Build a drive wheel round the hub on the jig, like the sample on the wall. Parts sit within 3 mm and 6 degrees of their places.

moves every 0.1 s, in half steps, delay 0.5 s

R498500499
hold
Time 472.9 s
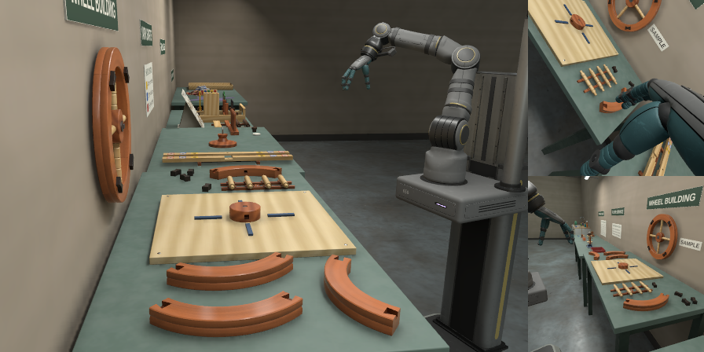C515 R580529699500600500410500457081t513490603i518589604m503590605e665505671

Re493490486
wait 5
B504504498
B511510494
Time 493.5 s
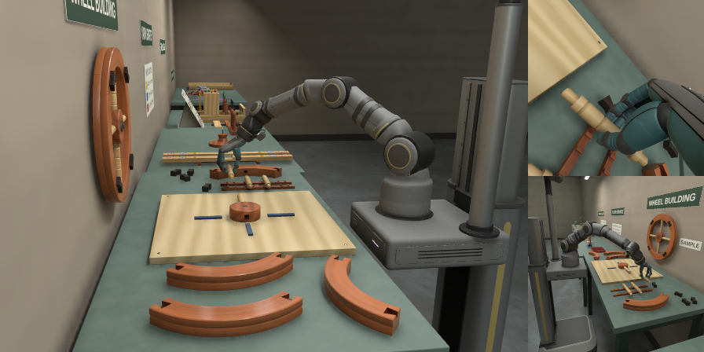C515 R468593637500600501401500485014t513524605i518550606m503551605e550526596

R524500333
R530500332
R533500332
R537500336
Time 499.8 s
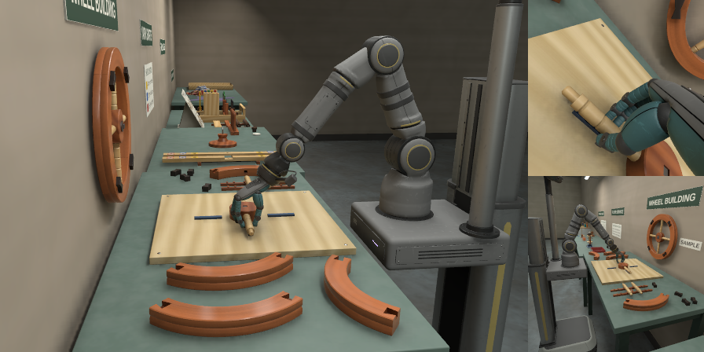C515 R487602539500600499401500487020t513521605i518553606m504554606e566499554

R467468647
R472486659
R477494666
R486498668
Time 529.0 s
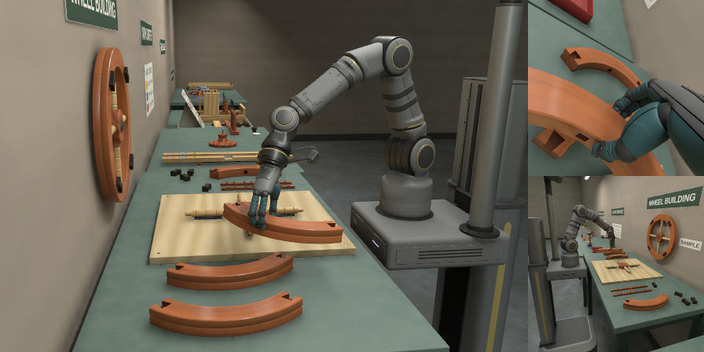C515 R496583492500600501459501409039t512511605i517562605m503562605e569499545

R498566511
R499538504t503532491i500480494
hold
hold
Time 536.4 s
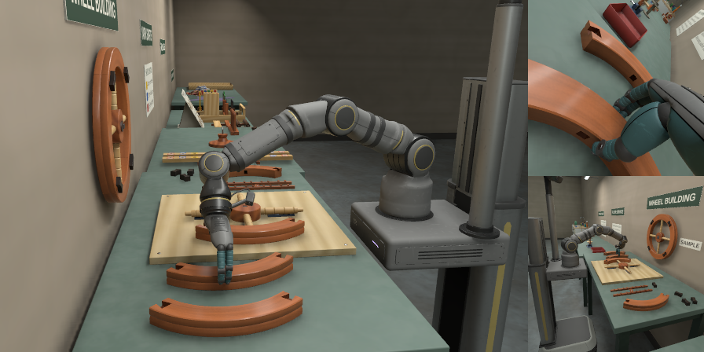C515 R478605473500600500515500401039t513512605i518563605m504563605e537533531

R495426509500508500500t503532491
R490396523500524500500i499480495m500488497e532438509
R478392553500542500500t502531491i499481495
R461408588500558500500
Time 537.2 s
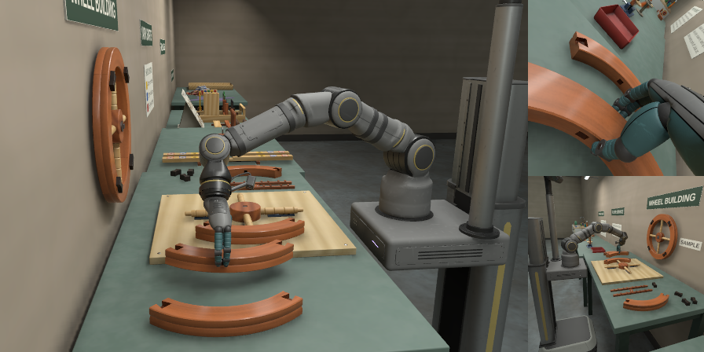C515 R476594474500600500508500400039t513512605i518563605m503563605e539528532

R433496646500574500500
R433498646500574500500
R433498646501574498500
R433498646501574498500e488510511
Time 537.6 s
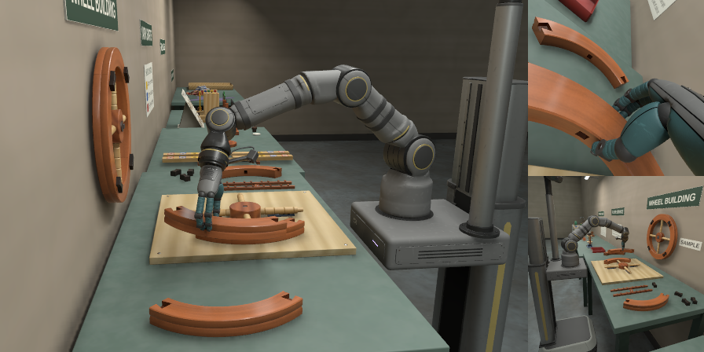C515 R468584493500600500471500404039t513512605i518563605m503563605e545517538

R432498645500572500500e482518505
R433498643500572500500
R433506643500572500500
R436520640500574500500
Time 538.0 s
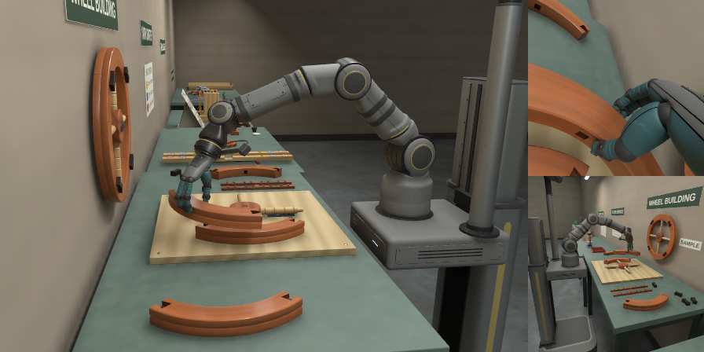C515 R457583516500600499434499425039t513512605i518563605m504563605e546513544

R444542621502566501500
R459568586502554501500
R478582550502538501500
R492582522
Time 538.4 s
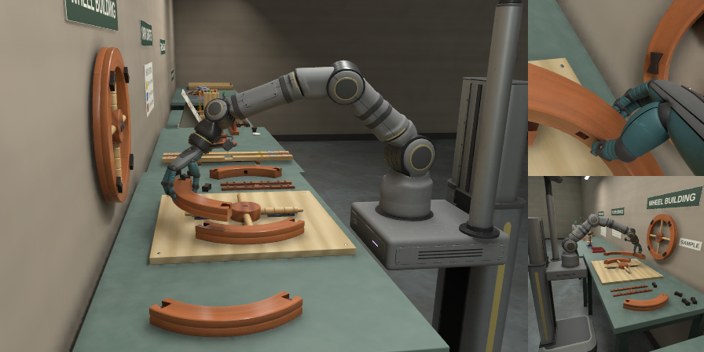C515 R445583540500600499409500458039t513512605i518563605m504563605e544515546

R499562507
hold
hold
R500502500
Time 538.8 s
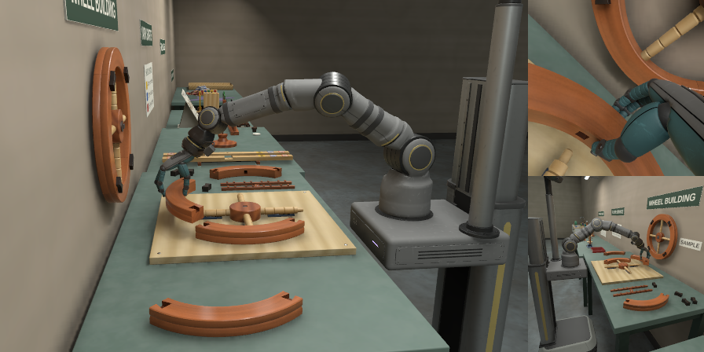C515 R437591559500600500400500493039t513512605i518563605m504563605e537523547

hold
hold
hold
R503500503
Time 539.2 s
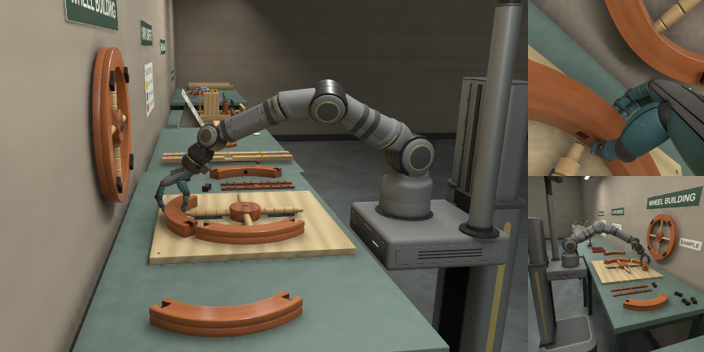C515 R436600560499600500400499499039t513512605i518563605m504563605e534527547

R506500502
R507500504
R507500504500498500500
R509500505
R512500505
R514500502
R516500500
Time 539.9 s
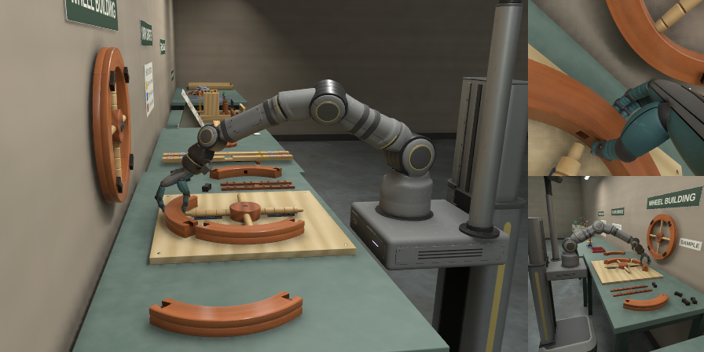C515 R436600560500600500400500499039t513512605i518563605m504563605e535527547

R517500499t501531491m500488496
R517500499
R516500500
R514500502t502532490i500479494m500487496
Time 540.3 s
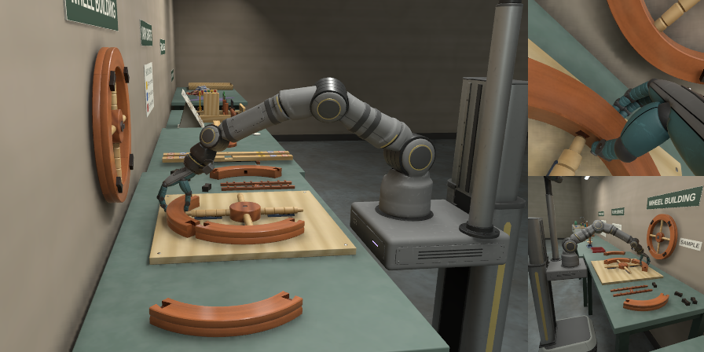C515 R438600561499600500400499498039t514512605i518563605m504563605e535526547

hold
hold
hold
hold
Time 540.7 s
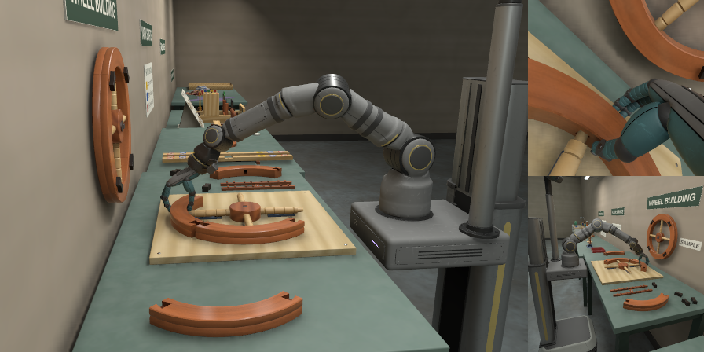C515 R440600561499600500400499498039t513512604i518563605m503563605e537523547

hold
R499502502t501517497i499490498m500493498
Rt500501500i500500501m500499500
R499504502t500499500i500501500m500501500
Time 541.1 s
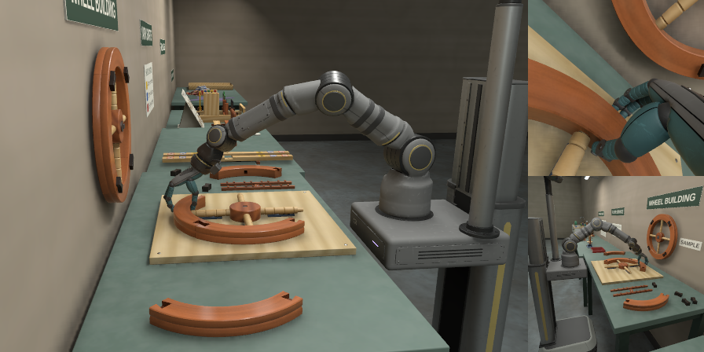C515 R442600561499600500400499498039t513512604i519563605m503563605e538522547

Rt500499500i500502500m500502500
Rt500499500i500502500m500502500
R500496500t500498500i500503500m500503500
R500476500t500494500i500508500m500508500
R500452500t500490500i500512500m500513500
R500434500i499511500
R500430503t500496500
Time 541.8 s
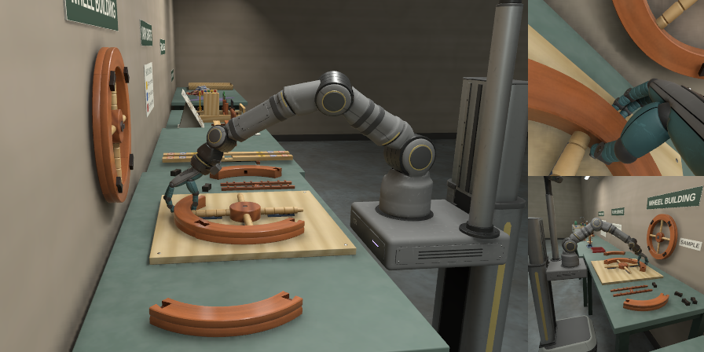C515 R442601561500600500400500498043t513509604i519564606m503565605e538522548

R502450501
R502472501
R500490500
hold
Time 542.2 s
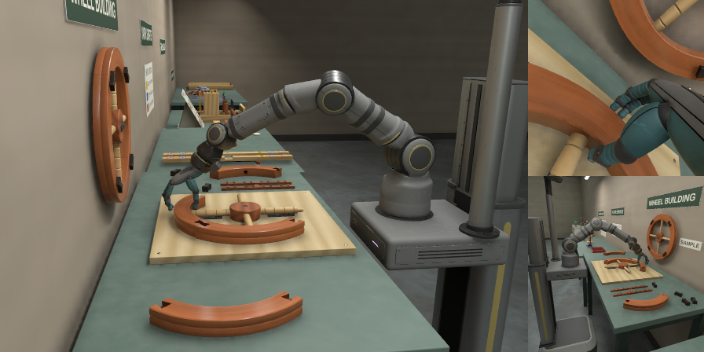C515 R442598561500600500400500498057t513503604i519572606m503573605e538521547

hold
hold
hold
hold
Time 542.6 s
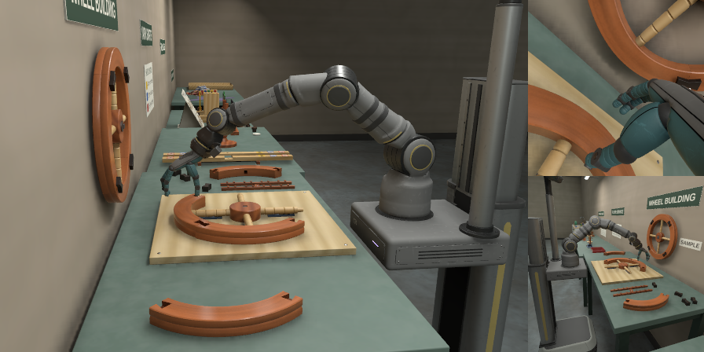C515 R442589561499600500400499498067t513499604i518579606m503579605e541518547

hold
R500502500
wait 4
B500503500
B499512500
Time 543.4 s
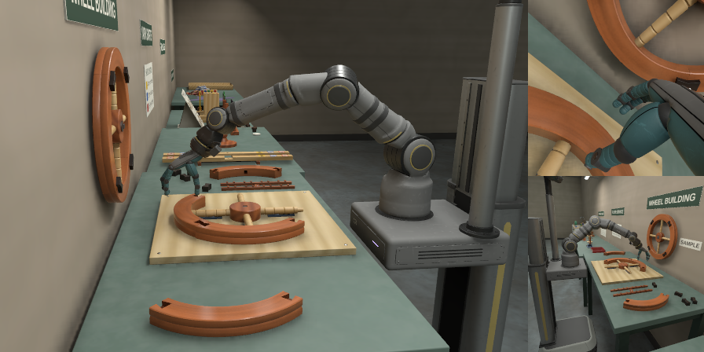C515 R442589561500600500400500498067t513499604i518579606m503579605e541518547

R500498500 B497525500
B496539501
B495551501
B494560502
B494565502
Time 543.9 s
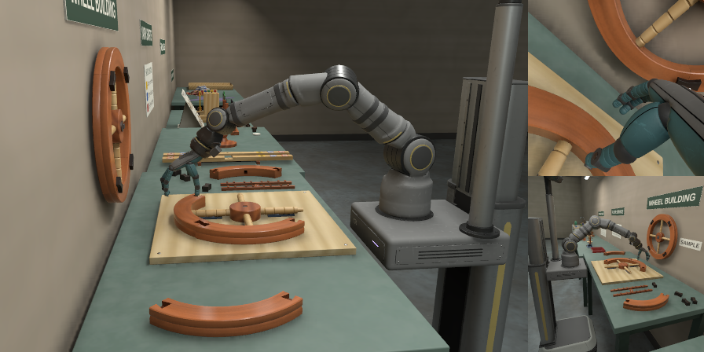C515 R442589561500600500400500498067t513499604i518579606m503579605e541518546

B494567502
B494566501
B494562501
B494555501
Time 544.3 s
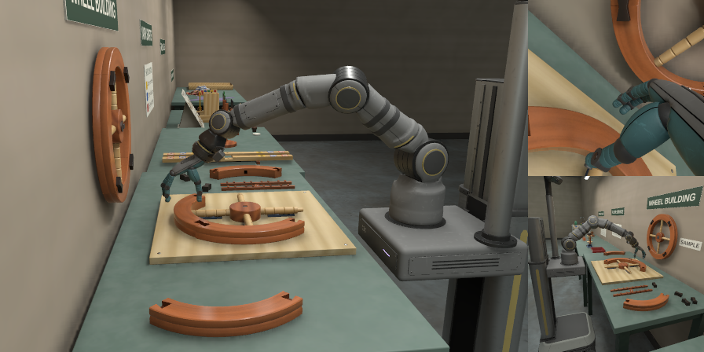C515 R446589544500600500400500498067t513499604i518579606m503579605e544518533

B495545501
B497532501
B499518500
R499500504498500499500
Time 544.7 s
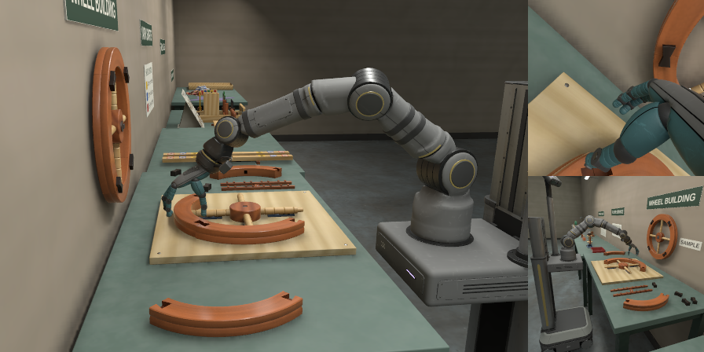C515 R452589517500600500400500497067t513499604i518579606m503579605e550518506

hold
hold
hold
hold
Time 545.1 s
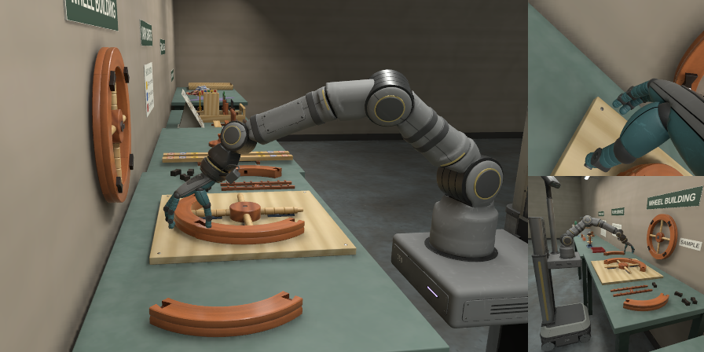C515 R457589499499600500400499497067t513499604i518579606m503579605e555518487

hold
hold
R511498478500512500500
R524496454500524500500
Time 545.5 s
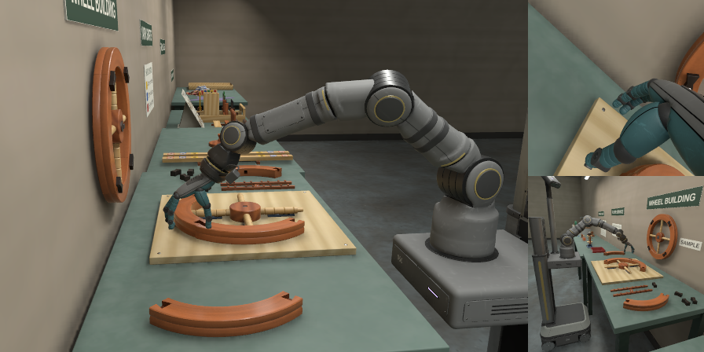C515 R457589500500600500400500497067t513499604i518579606m503579605e555518486

R540496424500540500500
R552498404500550500500
R559500390500560500500
R563500380500564500500
R564496375500568500500
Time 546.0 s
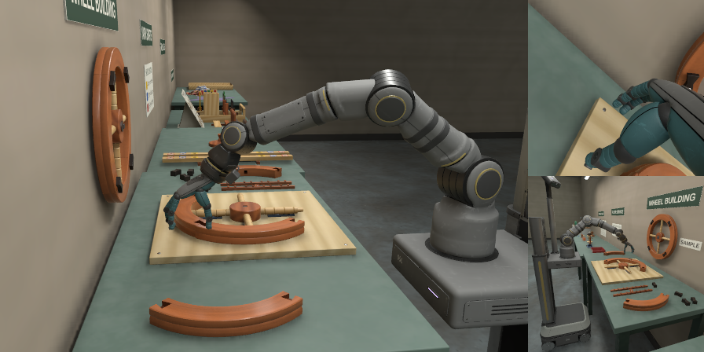C515 R457589498500600500400500500067t513499604i518579606m503579605e556518485

R567496372500570500500e568574376
R567496372503570500500
R567498372503570500500
R567502372501570498500
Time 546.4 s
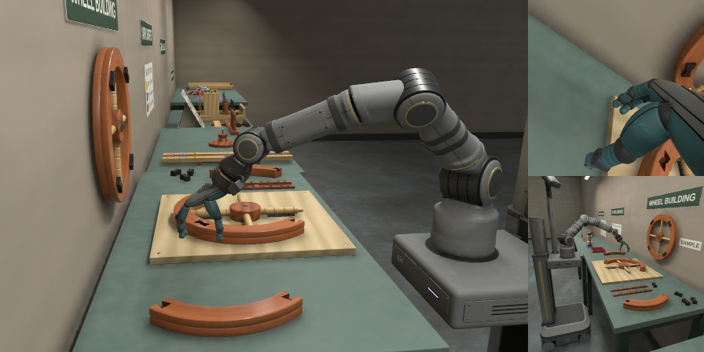C515 R466589483500600499404500528067t513499604i518579606m503579605e564517470

R565510377500568500500
R559524390500564500500
R549540407500558500500
R533552438500546497500
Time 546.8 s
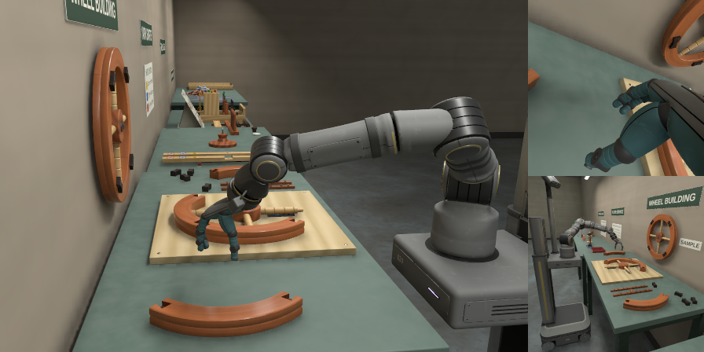C515 R477589462500600500422500562067t513499604i518579606m503579605e575527449

R519556466500532497500
R508540488
R503522497498508499500
hold
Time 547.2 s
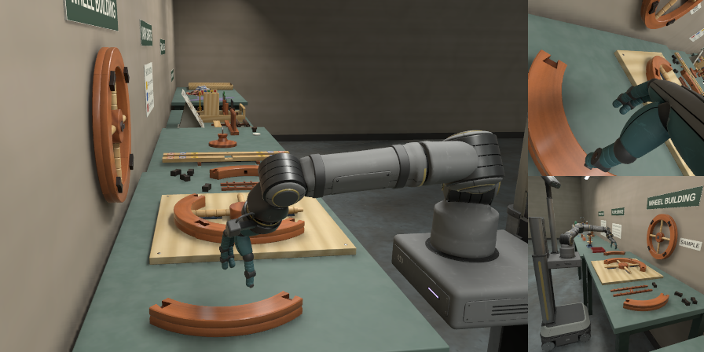C515 R487590442499600500450499587067t513499604i518579606m503579605e579539441

hold
hold
hold
hold
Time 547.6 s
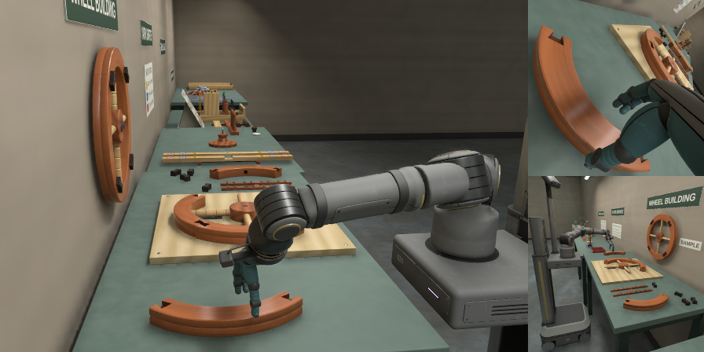C515 R490598435500600501467499594067t513499604i518579606m503579605e575546441

hold
R499498504
hold
hold
R499498502
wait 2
R500518503499498502500t500503500i500499499m500497500
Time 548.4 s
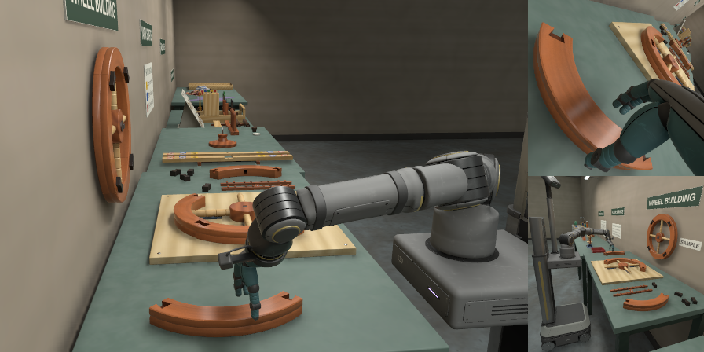C515 R490599435500600500467500594067t513499604i518579606m503579605e574547441

R502536501t500509500i500494499m500492500
R502540501t500512500i500489500m500488500
R502530501t500512500i500487500m500488500
R500516503t500511500i500487500m500488500
Rt500502500i500499500m500499500
Rt501514498i500493499m500497499
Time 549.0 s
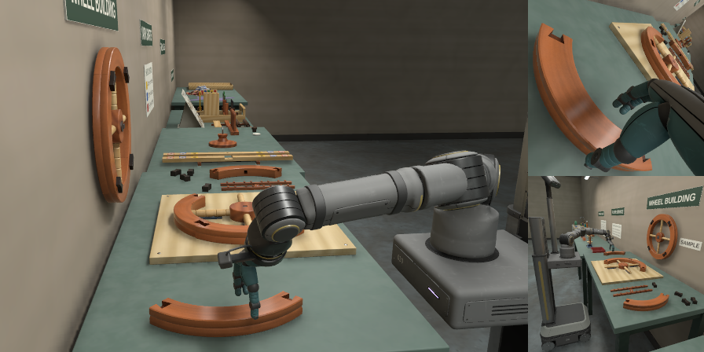C515 R490599436500600500467500594066t513500604i518578606m503578605e574547441

Rt502528493i499485497m501493497
Rt502533490i499479495m501489497
hold
Rt503534489i500476494m500485497
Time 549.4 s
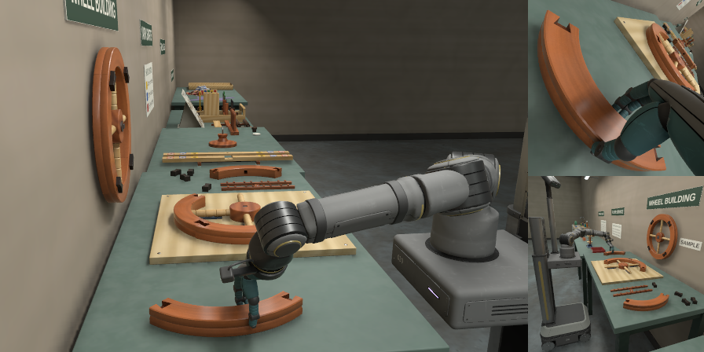C515 R490605436499600500466500594042t513512605i518566605m503566606e575549440

Rm500485496
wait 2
R499472502
R499444504500498500500e504482501
R494408519500490500500
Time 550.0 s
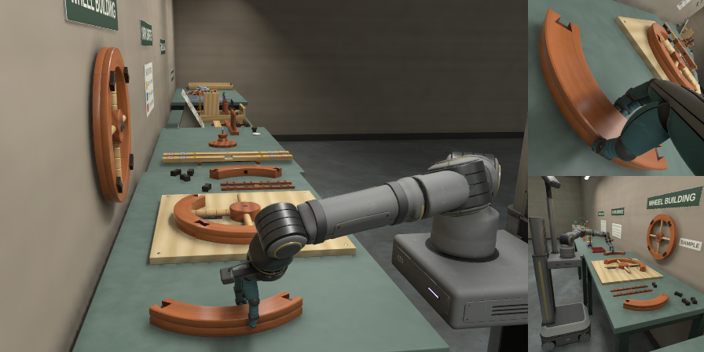C515 R491605435499600500466500594039t513514605i518565605m504565605e575549440

R493392542500480500500
R484400579500468500500
R481422616500460500500
R479450646502458501500
R482472660502456501500e527426527
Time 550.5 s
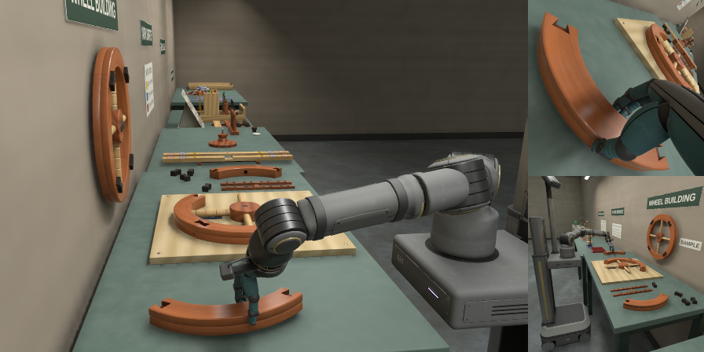C515 R490602435500600500466500594039t513513605i518565605m504565605e575548440

R490486664502456501500e517426536
R494494665502454501500e505420552
R501498666500454503500e496412571
R508500667500454503500
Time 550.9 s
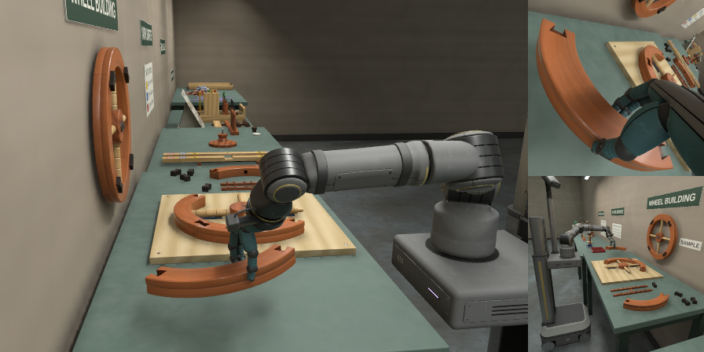C515 R488586446500600499453500588039t513513605i518564605m504565605e580537441

R517498666500456500500
R525498663500456500500
R532498661500456500500i499478494m500487497
R539500659502454501500
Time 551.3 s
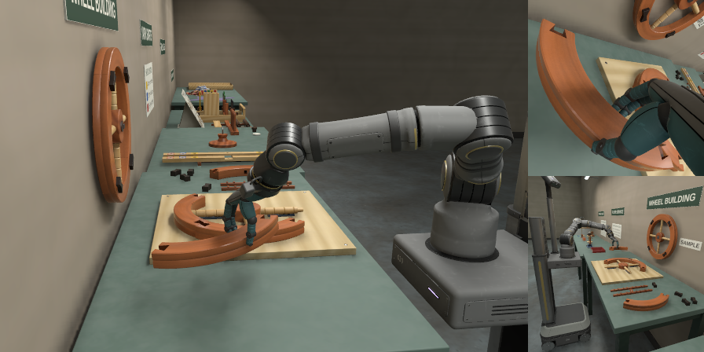C515 R486583471500600500432500573039t513513605i518564605m504565605e583524447

R549498657502454501500
R554494654502454501500
R563490653500454503500
R570492651502454501500
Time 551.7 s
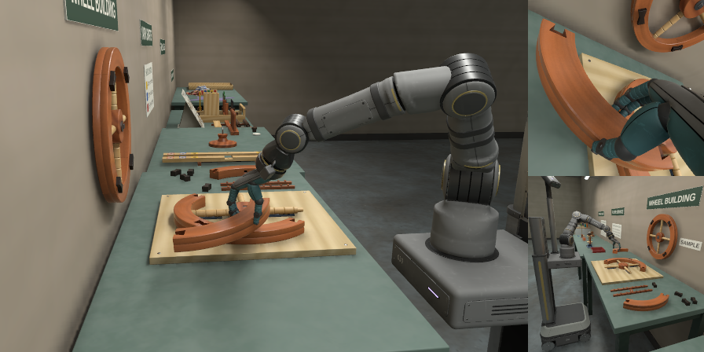C515 R488583498500600499416501554039t513513605i518564605m504565605e581509464

R575494648500454503500
R582496643502454501500
R587498640502454501500e464520553
R594502635502454501500e457528558
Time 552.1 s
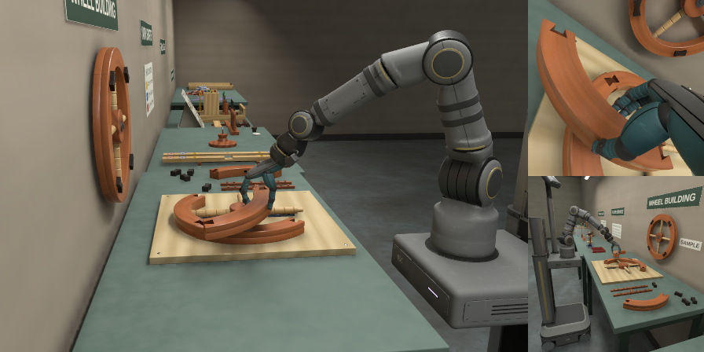C515 R495584524501600499405501530039t513513605i518565605m504565605e583499491

R598514628502454501500
R597530617500456500500
R578556590500462500500
R553578557500470500500
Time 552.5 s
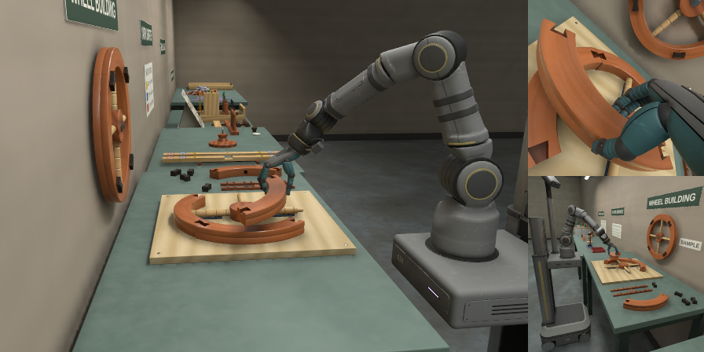C515 R507583548500600499400500505039t513513605i518565605m504565605e583498503

R526584528
R511574509
R503548503
hold
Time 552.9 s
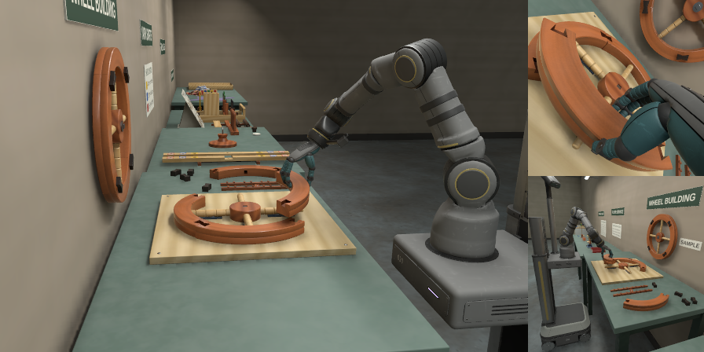C515 R522585569500600500402500479039t513513605i518565605m504565605e576504514

hold
Rt503533489i499479495
hold
hold
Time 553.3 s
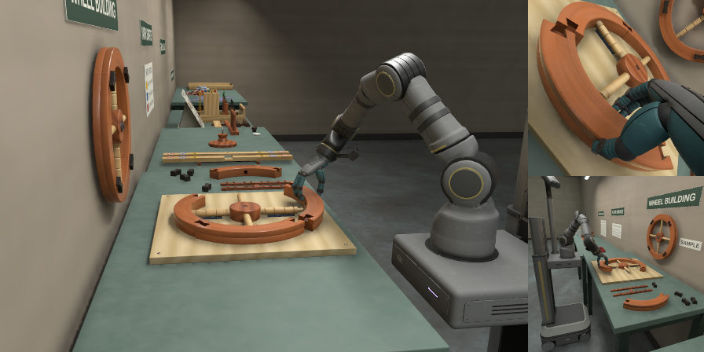C515 R529597577500600499406500467039t513513605i518565605m504565605e570511524

R496500499
R491500498
R487500497
R486500495
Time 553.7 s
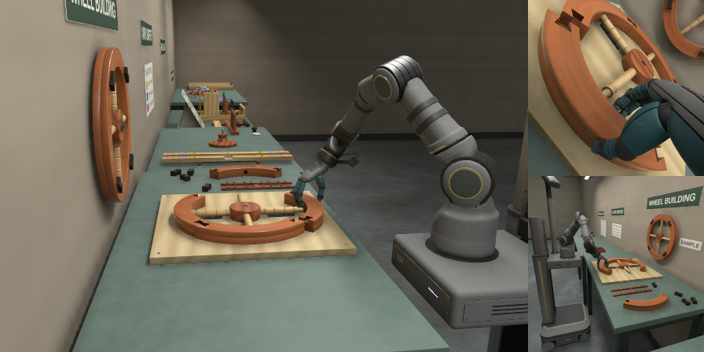C515 R529600577500600500406500467039t513513605i518565605m504565605e570512525

R484500497
R484500497
R484500497
R483500495
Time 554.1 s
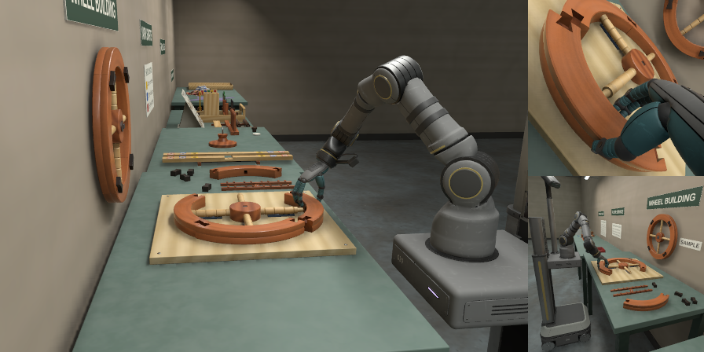C515 R529600577500600500406500467039t514514605i517565605m503565605e570512525

R483500495
R484500497
R487500497t502533489m500488496
hold
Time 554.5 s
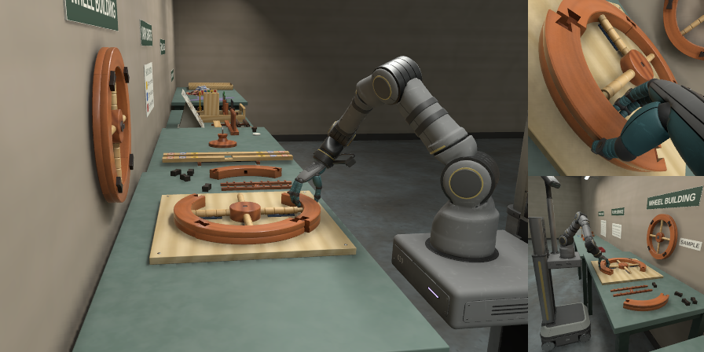C515 R527600576500600500406500467039t514513605i517565605m503565605e569512524

R496500499500502500500
hold
hold
hold
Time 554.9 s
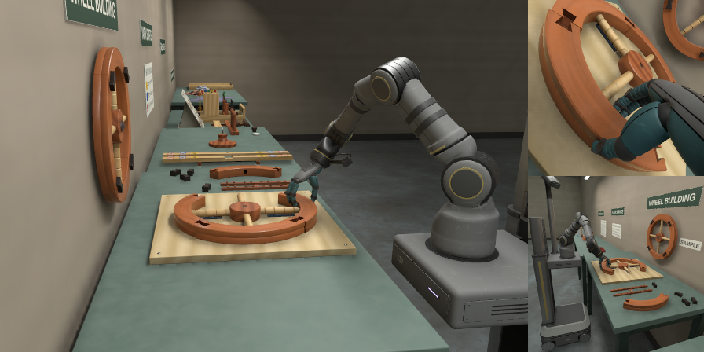C515 R524600576500600500406500467039t514513605i517565605m503565605e568513524

R500502500t501518497i500489498m500493499
Rt501500500i500499500m500499500
Rt500499500i500501500m500501500
Rt500499500i500502500m500502500
